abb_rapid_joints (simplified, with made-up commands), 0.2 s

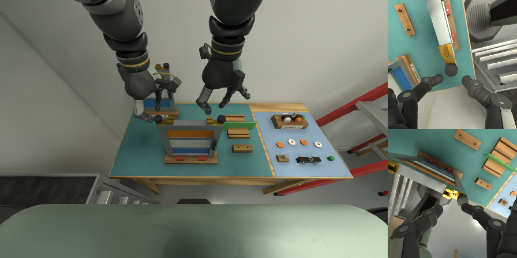R joints 153 19 -118 119 -56 49 -111, 396 -64 377, 1 0 -100, 51 -86 1, 30, tips 0 -25 145, 23 101 131, 0 23 147, -23 101 130. L joints 145 31 -112 124 -70 42 163, 396 123 353, 0 1 -100, -95 32 0, 30, tips 0 25 145, 23 -103 129, 0 -23 146, -23 -101 131. Torso joints 715. Base. Head 0 55. Camera 126 -1 648, 57 0 -82, 0 -100 0
T_ROB_R: MoveAbsJ [153.0,19.4,-117.9,119.2,-56.3,48.8,-111.0], v10, fine, tool0;
T_ROB_R: g_MoveTo 29.8;
T_ROB_R: Set_thumb [0.0,-24.9,144.9];
T_ROB_R: Set_index [23.0,101.0,130.7];
T_ROB_R: Set_middle [0.0,22.7,147.1];
T_ROB_R: Set_ring [-23.0,101.2,130.5];
T_ROB_L: MoveAbsJ [144.7,30.9,-112.3,124.5,-70.2,42.2,162.8], v10, fine, tool0;
T_ROB_L: g_MoveTo 29.7;
T_ROB_L: Set_thumb [0.0,24.9,145.0];
T_ROB_L: Set_index [23.0,-102.7,128.8];
T_ROB_L: Set_middle [0.0,-22.6,146.3];
T_ROB_L: Set_ring [-23.0,-100.6,131.1];
Set_torso [714.9];
Set_base [0.0,0.0,0.0];
Set_head [0.0,54.9];

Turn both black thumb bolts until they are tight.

T_ROB_R: MoveAbsJ [151.7,22.2,-118.4,121.9,-57.9,46.1,-140.3], v150, fine, tool0;
T_ROB_R: g_MoveTo 30.1;
T_ROB_R: Set_thumb [0.0,-25.7,145.0];
T_ROB_R: Set_index [23.0,103.2,128.5];
T_ROB_R: Set_middle [0.0,23.2,147.0];
T_ROB_R: Set_ring [-23.0,102.5,129.6];
T_ROB_L: MoveAbsJ [143.0,31.0,-112.2,125.6,-68.8,40.2,165.6], v80, fine, tool0;
T_ROB_L: g_MoveTo 29.9;
T_ROB_L: Set_thumb [0.0,25.1,144.7];
T_ROB_L: Set_index [23.0,-102.7,128.7];
T_ROB_L: Set_middle [0.0,-22.9,146.4];
T_ROB_L: Set_ring [-23.0,-102.8,128.9];
Set_base [0.1,0.0,0.0];
